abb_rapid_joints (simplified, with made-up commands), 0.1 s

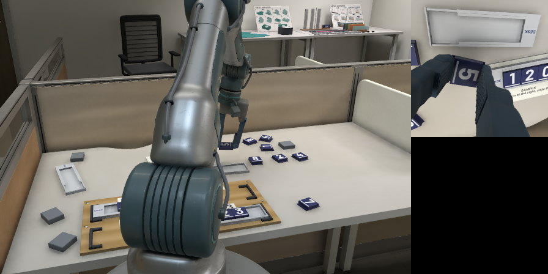R joints 36 43 83 11 56 -14, 561 -342 72, 8 14 -99, 47 87 16, 35. Torso joints 60. Base. Camera -401 147 532, 84 -38 -38, -41 -91 0
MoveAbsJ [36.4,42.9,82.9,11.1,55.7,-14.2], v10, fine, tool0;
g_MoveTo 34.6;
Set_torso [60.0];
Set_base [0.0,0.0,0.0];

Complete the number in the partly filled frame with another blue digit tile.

MoveAbsJ [33.6,35.3,97.0,11.7,47.1,1.1], v600, fine, tool0;
g_MoveTo 26.8;
Set_base [-0.1,0.0,0.0];
